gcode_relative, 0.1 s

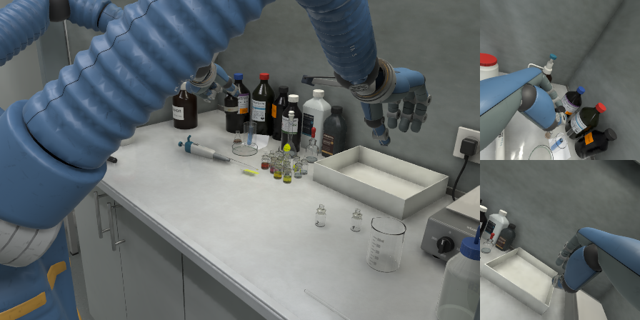R 886 -292 234, 43 5 -90, 89 10 44, 34, tips 26 45 198, 37 105 200, 7 105 200, -22 105 194. L 908 339 193, 82 0 -57, 5 -100 7, 6, tips 27 -53 197, 29 -99 199, 11 -72 101, -19 -69 90. Camera -70 -841 595, 60 69 -39, 76 -65 1

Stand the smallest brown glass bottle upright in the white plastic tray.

T1 G91 G1 X-0.1 Y-0.4 Z0.0 A0.0 B0.0 C0.0 S33.9
T2 G91 G1 X-1.4 Y-22.9 Z0.8 A0.2 B0.0 C-1.4 S0.0
